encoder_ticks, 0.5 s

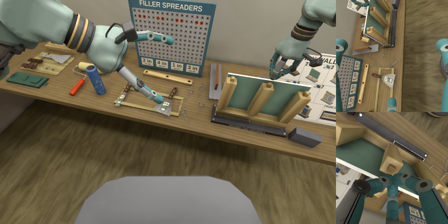R joints 103 46 -105 65 134 -107 -24, 588 -404 296, 0 0 -100, 26 97 0, 0, tips 0 -6 147, 7 5 147, -7 5 147. L joints 78 41 -48 128 -114 90 -111, 423 38 440, 22 -71 -67, -97 -20 -10, 142, tips 0 82 147, 71 -41 147, -71 -41 147. Torso joints 462. Base. Head 0 52. Camera 102 -1 691, 62 0 -79, 0 -100 0
3217,2574,848,2792,3578,836,1781,0,0,-6,147,7,5,147,-7,5,147,2938,2510,1497,3505,757,3067,786,142,0,82,147,71,-41,147,-71,-41,147,462,0,0,2048,2048,2634

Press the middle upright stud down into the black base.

3181,2580,856,2802,3535,879,1767,0,0,-3,145,3,3,145,-1,2,144,2938,2510,1497,3505,757,3067,786,142,0,82,147,71,-41,147,-71,-41,147,462,0,0,2048,2047,2634
